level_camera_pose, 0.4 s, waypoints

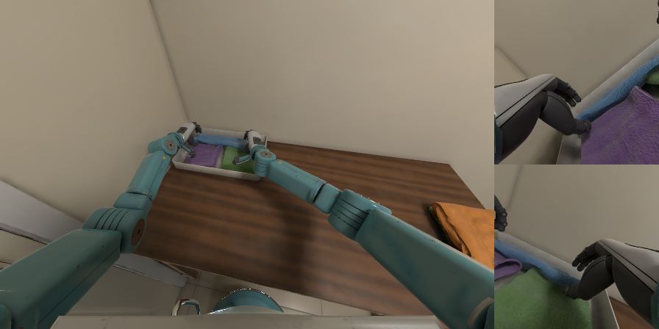R -6 489 550, -32 77 55, 15 -54 83, 42, tips 15 19 124, 21 76 125, 4 76 125. L -229 488 595, 13 84 52, -14 54 -83, 43, tips 15 -18 125, 21 -76 125, 4 -76 125. Base. Head 0 49. Camera 1354, 0 75 66, 100 0 0
R499622388468577555515446583042t500500500i500500500m500500500 L443622399513584552486554417043t500500500i500500500m500500500 B500500500 E500500

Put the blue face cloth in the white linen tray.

R498616385467579552515450585043t500499500 L442616397512587549485550415044t500501500 E501500
